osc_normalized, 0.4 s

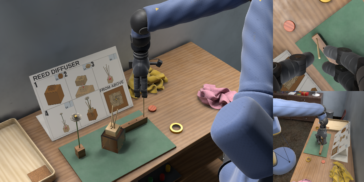R 492 -667 197, -3 2 -100, -15 99 3, 14, tips 0 -19 177, 15 17 178, -15 17 178. Base. Camera 203 582 1263, 19 -75 -64, -97 -24 0

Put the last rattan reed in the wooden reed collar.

[0.000, 0.000, 0.000, 0.000, 0.000, 0.000, 0.99, 0.000, 0.053, -0.002, 0.000, -0.056, -0.007, 0.000, 0.000, 0.000, 0.000, 0.000, 0.000]
